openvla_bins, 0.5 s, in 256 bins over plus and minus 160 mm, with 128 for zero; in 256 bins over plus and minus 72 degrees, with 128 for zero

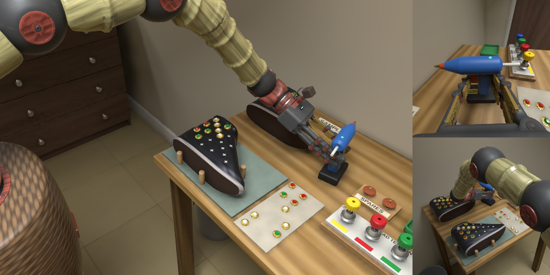R 350 39 926, 72 69 -12, -59 51 -63, 48. Camera 694, 0 -78 -63

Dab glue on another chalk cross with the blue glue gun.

125 117 119 126 126 129 83
